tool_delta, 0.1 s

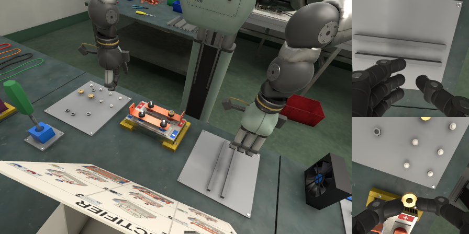R -168 407 524, 0 100 0, 1 0 100, 13, tips 0 -17 129, 23 88 140, 0 14 131, -23 88 140. L 240 397 304, -1 100 1, 40 0 92, 13, tips 0 16 145, 23 -15 146, 0 -15 147, -23 -15 147. Base. Camera 517, 9 72 69, 99 -12 0

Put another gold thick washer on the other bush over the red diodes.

R449487499500500500487t500502499i500498501m500496498r500500500 L499499500500500500501t500501500i500500500m500500500r500500500 B500500500
